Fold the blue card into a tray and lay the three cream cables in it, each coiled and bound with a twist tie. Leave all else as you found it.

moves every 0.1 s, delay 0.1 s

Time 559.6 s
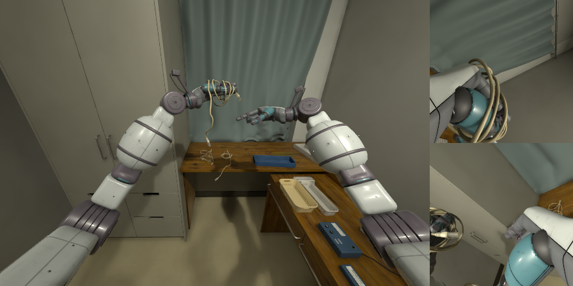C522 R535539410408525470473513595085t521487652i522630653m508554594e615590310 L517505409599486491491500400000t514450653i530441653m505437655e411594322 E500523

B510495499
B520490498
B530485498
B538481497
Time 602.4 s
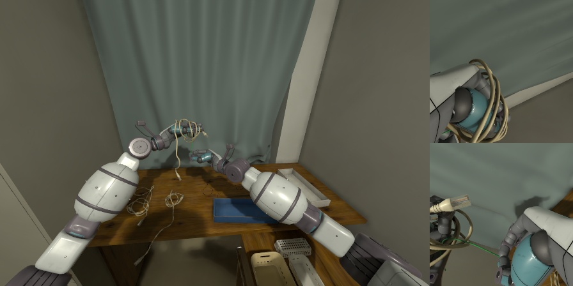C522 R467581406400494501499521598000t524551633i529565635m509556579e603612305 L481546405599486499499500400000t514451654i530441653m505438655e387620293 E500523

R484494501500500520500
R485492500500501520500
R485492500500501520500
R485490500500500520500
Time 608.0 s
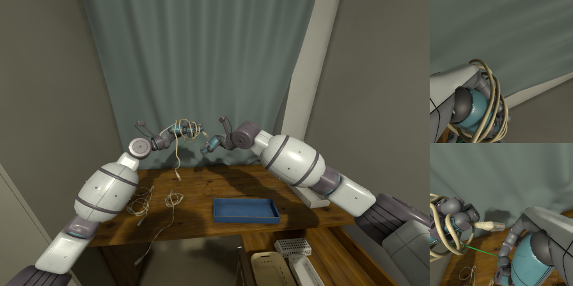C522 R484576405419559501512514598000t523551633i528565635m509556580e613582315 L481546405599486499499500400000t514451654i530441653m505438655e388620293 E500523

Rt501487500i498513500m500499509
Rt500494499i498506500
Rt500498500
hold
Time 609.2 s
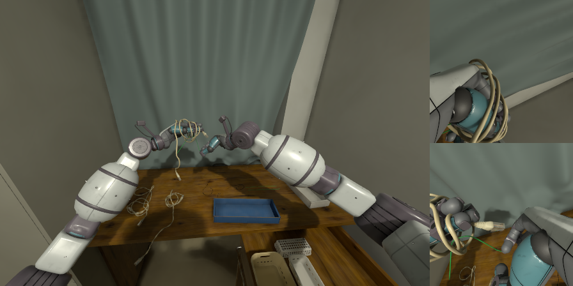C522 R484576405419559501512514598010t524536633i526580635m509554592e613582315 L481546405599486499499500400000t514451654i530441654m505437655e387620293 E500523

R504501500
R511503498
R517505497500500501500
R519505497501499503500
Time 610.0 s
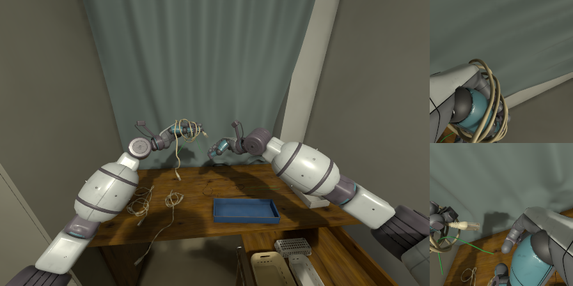C522 R493578404415553502510513599010t524536633i526580635m509554592e621587307 L481547405599486499499500400000t514451654i530441654m505437655e387620293 E500523

R515502497506498526500
R515502498506498527500
R513502499506498527500
R511501499505499525500e493538479
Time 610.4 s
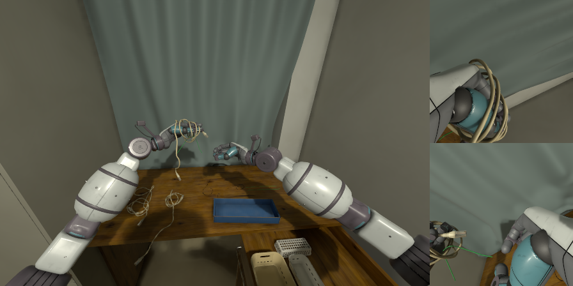C522 R499578403402519502503506600010t524536633i526580635m509554592e626601295 L481547405599486499499500400000t514451654i530441654m505437655e387620293 E500523

R510501500505500522500e479549480
R506502501503500515500e479540486
Re488520494
R500498500
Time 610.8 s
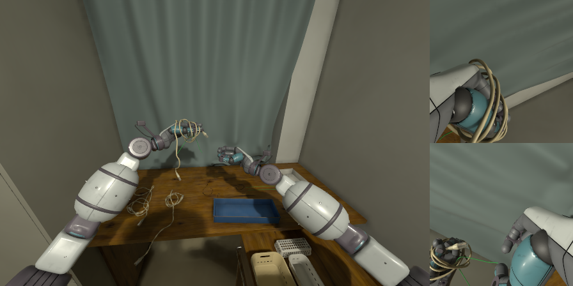C522 R503577402400490501501501600010t524536633i526580635m509554592e621617288 L481547405599486499499500400000t514451654i530441654m505437655e387621293 E500523

hold
hold
hold
hold
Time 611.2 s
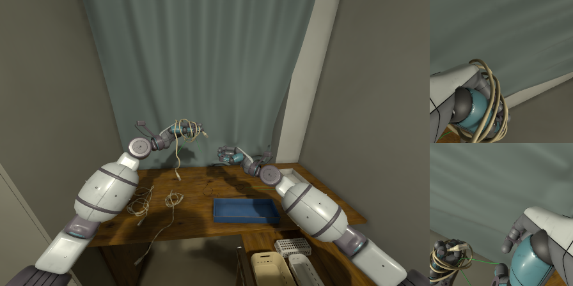C522 R503577402401489501501500600010t524536633i526580635m509554592e621618287 L481546405599486499499500400000t514451654i530441654m505437655e387620293 E500523

Rt500499501i500502502m500500501
Rt500493509i499512512m499501514
Rt500477519i500530520m498515539
Rt500459518i501542516m497551557
Rt500459509i505535505m498566547
Rt498473501i505517499m499555522
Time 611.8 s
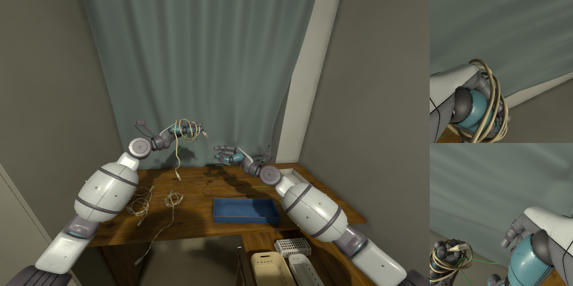C522 R503577402401489501501500600054t524515652i525610655m507568632e621618287 L481546405599486499499500400000t514451654i530441654m505437655e387620293 E500523

Rt497489498i503506498m500529502
Rt498496499m500515499
Rm500509500
hold
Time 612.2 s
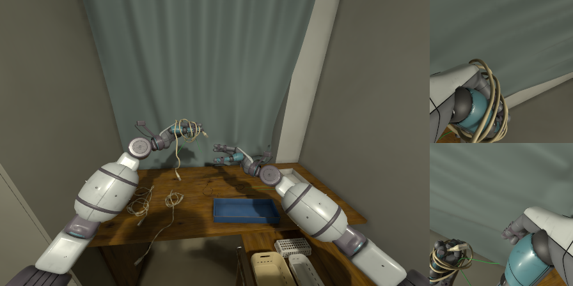C522 R503577402401489501501500600117t522488652i530625655m506625654e621618287 L481546405599486499499500400000t514451654i530441654m505437655e387620293 E500523

hold
hold
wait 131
R500500498492500500500t500502501i500503499m500497500e520472505 L499500500
R500500496484500501500e534449509 L499500500500501500500
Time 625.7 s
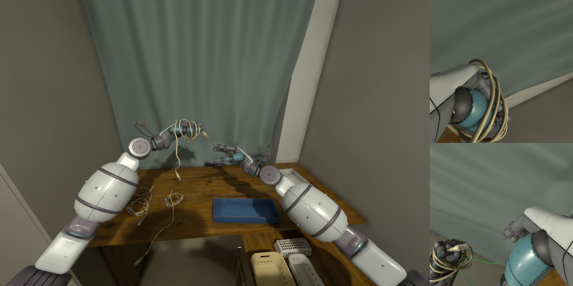C522 R503577402401488501501501600119t522487652i530625655m506630654e621618287 L481547405599486499499500400000t514451654i530441654m505437655e387620293 E500523

R503497495480500502500e533447508 L499498500500502500500
R502501495478500502500 L499500500500502500500
R502500494474500502500 L498499501500502500500
R501499493468500503500 L498498501500502500500
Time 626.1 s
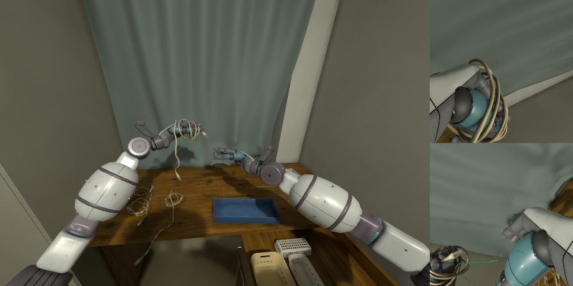C522 R503576401401486505501531595117t522488653i529624655m506627654e632601290 L481546405599486497497500400000t514451654i530441654m505437655e388620294 E500523

R500498492463500504500e505484505 L498499501500503500500
R500498492460501505500e503481508 L498499501500503500500
R498498491458501507500e500482510 L497499502500503500500
R496499491458501509500e497486510 L497498502500503501500
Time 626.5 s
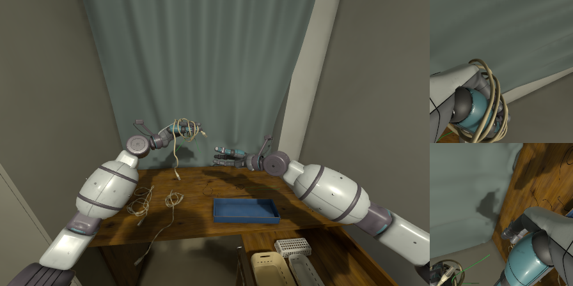C522 R504576398403483515497576565117t522489653i529624655m506627654e634595291 L480546405599486493493500400000t514451654i530441654m505437655e389620295 E500523

R494500492459502510500 L497500502500503501500
R493500492459503512500 L497499501500503500500
R491499492460504514500 L498500501500502500500
R488500493461504516500 L498498501500503500500
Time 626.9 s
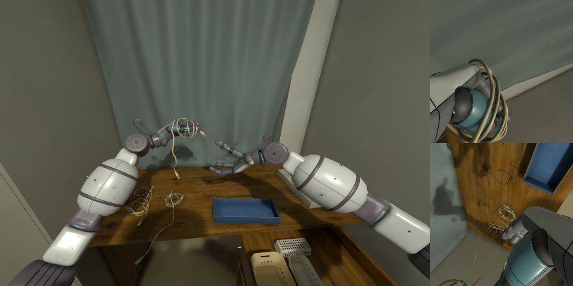C522 R502576395406481528486597519117t522489653i529624655m506627654e632591295 L479546406598486489489500401000t514451654i530441654m505437655e390619296 E500523

R487500494467504516500e492505506 L498498501
R489502496475504514500 L498500501500502500500
R491500497482504512500e498503501 L499500501500502500500
R490500497484504511500e508479502 L499498501
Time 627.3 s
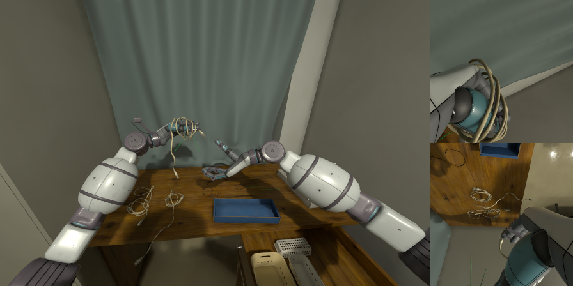C522 R497576393414477546462588472117t522489653i529624655m506627654e629593297 L478545406598486486485500401000t514451654i530441654m505437655e391619297 E500523

R489500497483505512500e516455505 L499498501500502500500
R487500497479507517500e516449506 L498499500500502500500
R483503497475510521500e507466506 L498500501500503500500
R478504499474513525500e497493505 L497499502500503500500
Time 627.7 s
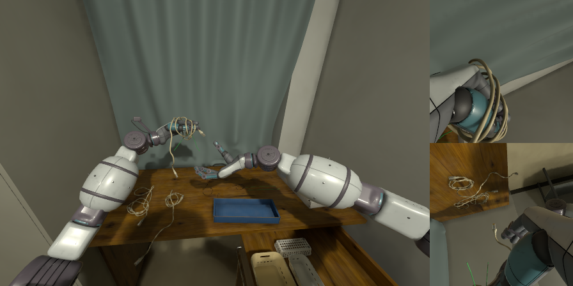C522 R492576392424474560441567455117t522489653i529624655m506627654e634580299 L477545406597486483483500402000t514451654i530441654m505437655e392618299 E500523

R474503500475514527500e488520504 L497498502500503500500
R473504501480515527500e480544503 L497501502500503501500
R474503501485517526500e471563499 L497499501500503500500
R475502502488518525500e459577494 L497497501500503500500
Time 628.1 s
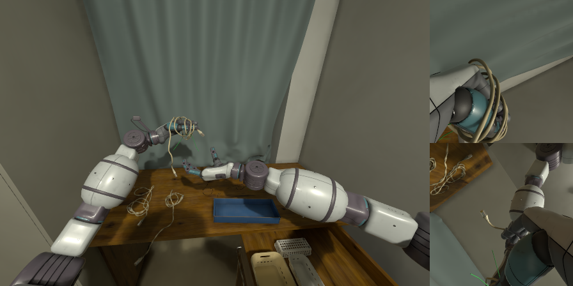C522 R482576394450473582414523455117t522489653i529624655m506627654e630584301 L476545407597486478478500402000t514451654i530441654m505437655e393617300 E500523

R475501502490518524500e447586489 L497497501500503500500
R475502503492518523500 L497499501500503500500
R481502503494515518500 L498500501500502500500
hold
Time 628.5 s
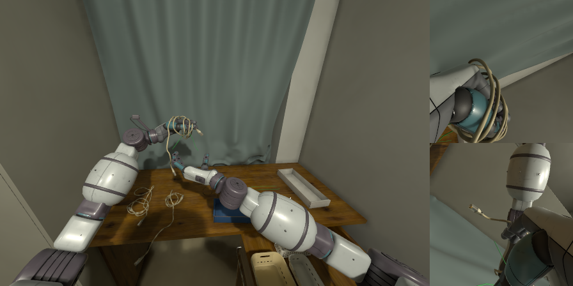C522 R474577395477475594404491474117t522489653i529624655m506627654e610616298 L475544407596486475474500403000t514451654i530441654m505437655e394616302 E500523

hold
R503500499501501501500
R501501500
hold
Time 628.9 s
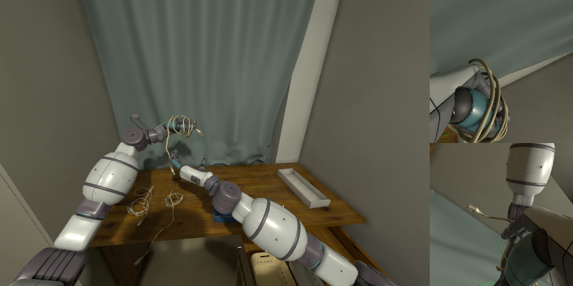C522 R473578396486476596403482481117t522489653i529624655m506627654e601625296 L475544407595486474474500404000t514451654i530441654m505437655e394615302 E500523

hold
hold
R499499500 L499501501
hold
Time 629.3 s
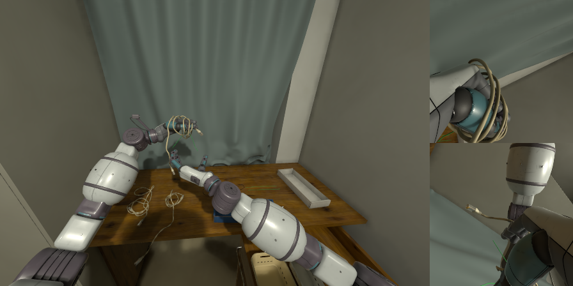C522 R472578396486475596403482481117t522489653i529624655m506627654e601626295 L475544407595486474474500404000t514451654i530441654m505437655e394615302 E500523

hold
hold
hold
hold
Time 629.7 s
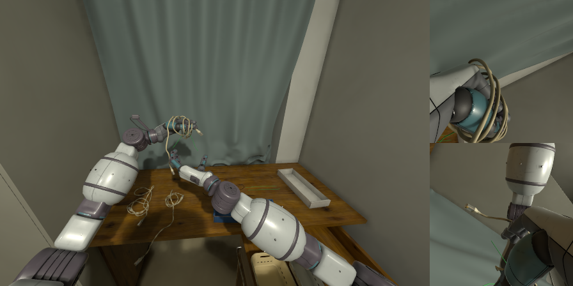C522 R472577396486475596403482481117t522489653i529624655m506627654e601625296 L475544407595486474474500404000t514451654i530441654m505437655e394615302 E500523

hold
hold
hold
hold
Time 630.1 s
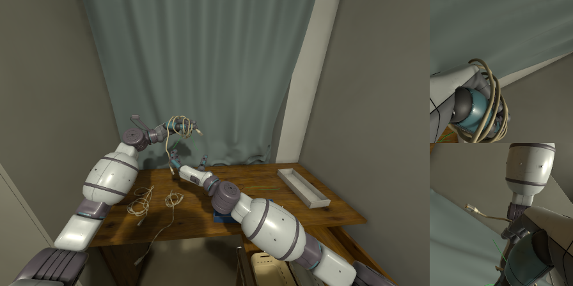C522 R472577396486475596403482481117t522489653i529624655m506627654e601625296 L475544407595486474474500404000t514451654i530441654m505437655e394615302 E500523

hold
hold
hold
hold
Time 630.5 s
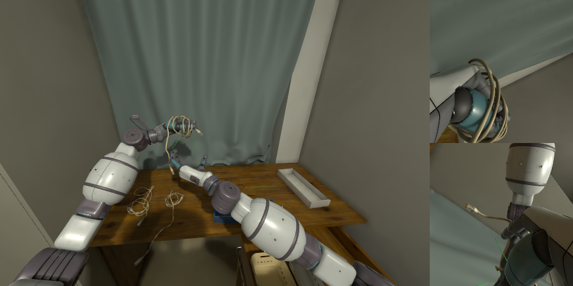C522 R472577396486475596403482481117t522489653i529624655m506627654e601625296 L475544407595486474474500404000t514451654i530441654m505437655e394615302 E500523

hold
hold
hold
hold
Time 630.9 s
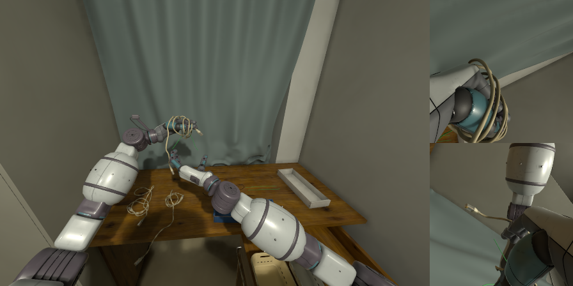C522 R472577396486475596403482481117t522489653i529624655m506627654e601625296 L475544407595486474474500404000t514451654i530441654m505437655e394615302 E500523

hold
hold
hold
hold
R495494506
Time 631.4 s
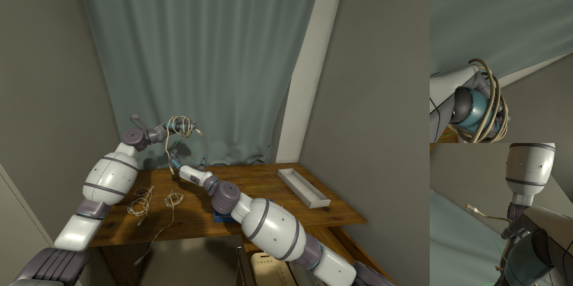C522 R472577396486475596403482481117t522489653i529624655m506627654e601625296 L475544407595486474474500404000t514451654i530441654m505437655e394615302 E500523

R490488513
R488485516
R489487517
R491488517
